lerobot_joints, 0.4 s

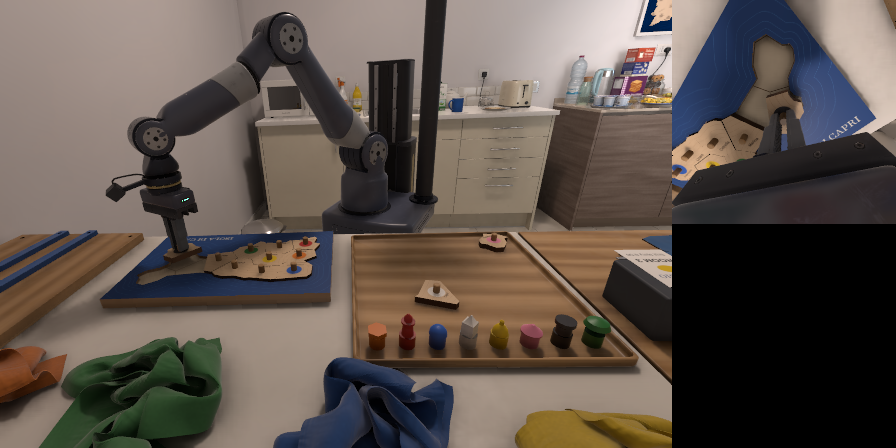R joints 23 46 68 0 66 -22, 554 -211 863, 0 0 -100, -3 -100 0, 10. Torso joints 421. Base. Camera 944 394 1170, -80 -45 -40, -47 88 -4
{"j1.pos": 23.3, "j2.pos": 46.1, "j3.pos": 67.9, "j4.pos": 0.2, "j5.pos": 66.1, "j6.pos": -21.7, "grip.pos": 10, "t1.pos": 421.0, "forward.pos": 0.0, "left.pos": 0.0, "turn_left.pos": 0.0}

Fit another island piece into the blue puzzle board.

{"j1.pos": 23.3, "j2.pos": 46.8, "j3.pos": 68.4, "j4.pos": 0.2, "j5.pos": 64.9, "j6.pos": -22.2, "grip.pos": 0, "t1.pos": 421.0, "forward.pos": 0.0, "left.pos": 0.0, "turn_left.pos": 0.0}
